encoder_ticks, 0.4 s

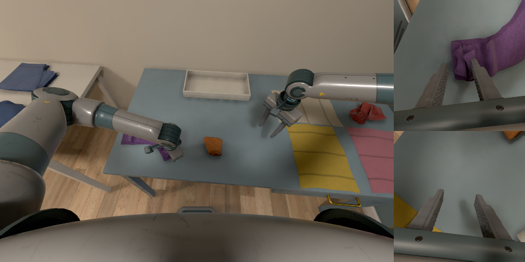R joints 86 57 -108 118 -103 72 -59, 503 -313 988, 1 0 -100, 84 55 1, 60. L joints 67 28 -111 120 46 -83 47, 444 126 861, 18 13 -98, 80 56 22, 45. Torso joints 872. Base. Head 0 58. Camera 125 -1 1583, 53 0 -85, 0 -100 0
3021,2700,822,3396,872,2868,1372,60,2811,2365,781,3408,2576,1099,2587,45,872,0,0,2048,2048,2707

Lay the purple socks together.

3021,2700,822,3396,872,2868,1372,60,2791,2362,774,3380,2561,1117,2577,45,872,0,0,2048,2050,2707
